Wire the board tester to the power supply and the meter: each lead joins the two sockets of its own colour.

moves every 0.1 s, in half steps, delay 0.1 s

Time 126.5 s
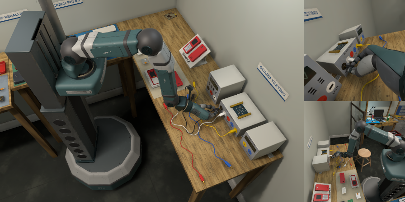C556 R569765417578545543545506411002t517535624i516558625m507546562e490658424

hold
hold
Rt502511497i502489497m500500501
Rt502513496i502487496
Rt502516495i503484494
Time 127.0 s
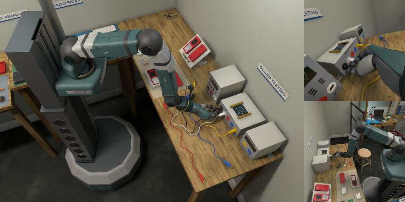C556 R569765417578545543546506411001t517536624i516558625m507545562e490658424

R506500503500498500500t502517494i503482492
R509498505t503519493i504480491
R510500504
R513500504
R511500505t501520492
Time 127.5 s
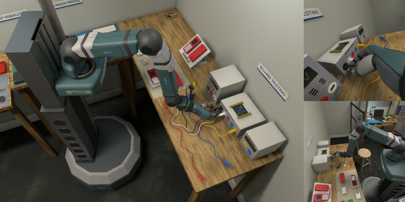C556 R570765417578546543546506411000t516536624i522556625m507546563e490658424

hold
hold
hold
R500500503
R497498503t505519493i496484493
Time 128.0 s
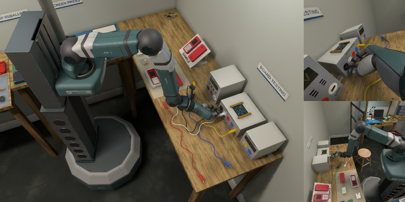C556 R571765417578545544546506411000t512537624i523554624m507546563e490658425

Rt505513495i496488495m500499502
R497500503t504503499i495497499m500498507
Rt504497500i497504500m499500508
R499502501t503497501i497506501m500498508
Rt502497500i498505500m500500506
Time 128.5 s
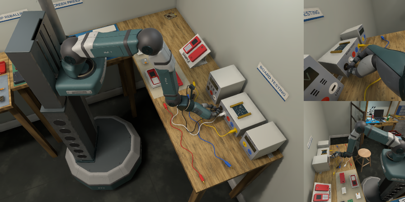C556 R570765418578545544546506412003t514534624i517559625m506544570e490658425

R499500499i498503500m500500502
R493500496500500506500t500499500i499501500m500500502
R486500495502502510500
R483500495503502511500i500499500m500500501
R484502493502502510500i500499500
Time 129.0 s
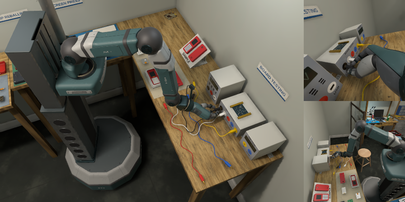C556 R568765417576549544545509411007t515531624i515562626m506543574e489655424

R490502496502500507500
R496500499500500503500
R500500500
Rt500505500i501495500
hold
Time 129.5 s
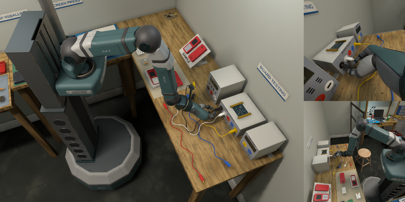C556 R566766416574551543544511411006t515531624i515561626m506544574e489654424

Rt500505500i501494500
Rt500505500i500494500
Rt500505500i500495500
Rt500505500
Rt500505498i501493498
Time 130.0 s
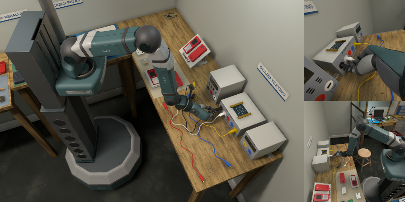C556 R566766416574551543544511411000t515538625i516555626m506544574e489654424

Rt502514495i503484494m500500497
Rt502521491i504477490
Rt502517494i503482493m500500497
Rt501510497i501490497m500500497
R503502503t500505499i500495498m500500497
R506500503
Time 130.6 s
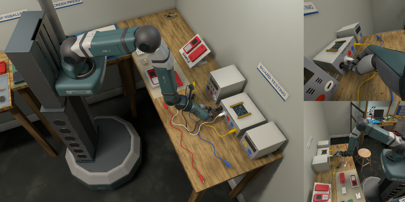C556 R566765416574551543544511411000t516542624i519549625m506544571e489654424

R506500503
R509502505t501506498
R511504505500498500500
R516504507m500500501
R519504509
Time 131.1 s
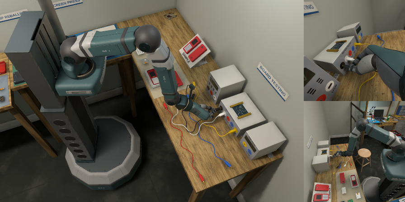C556 R567765416574551544544512411000t514540624i517551625m506544569e489654424

R520504511500498500500
R523504511
R524504512
R526506514
R523510514500498500500
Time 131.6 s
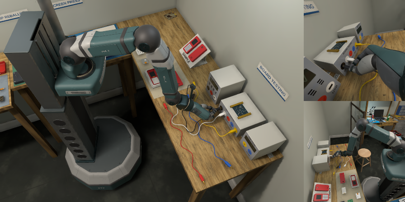C556 R569764417574551544545512411000t512541624i517551625m506544570e489653425

Rt504507498i501491497
Rt502507498i501489497m500500499
Rt501509497i501489496
R507514504t501510497i501488496m500500498
Rt502511496i502488495
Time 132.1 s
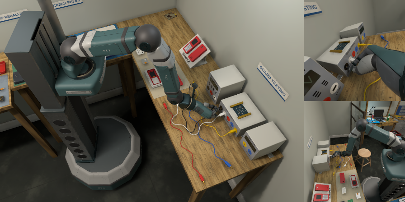C556 R571764418574551545546511412000t515541624i517550625m506544569e489654425

R503512503t502513495i502487495m500500498
R500508503
R493504502500500503500t501508497i501492497m500500501
R484502496t501498499i500503499m500500505
R474502492500502503500t500491501i498512501m500500506
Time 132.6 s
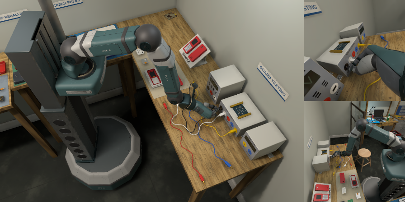C556 R570764417573551544545511412000t515541624i517551626m506544568e489653425

R471502489500502503500t500491501i498511500m500500506
R483500492i498510500
R494500497i499504499
R500500500500500500500i500501500
hold
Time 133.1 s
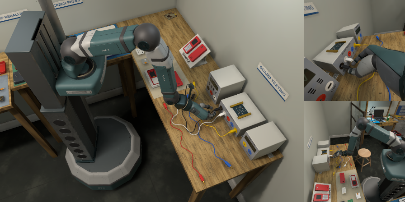C556 R565764416573553543544512411006t515532625i515563625m506544575e488652424

hold
R501504501
R503508503
R503510503
R503510503
hold
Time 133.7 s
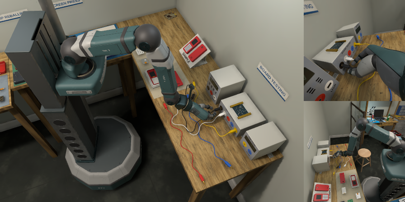C556 R566766416573552543544512411006t515532625i515562626m506544575e489653424

R500502500500500500500
Rt500506500i500495500
hold
Rt500506500i500494500
Rt500506500i501494500
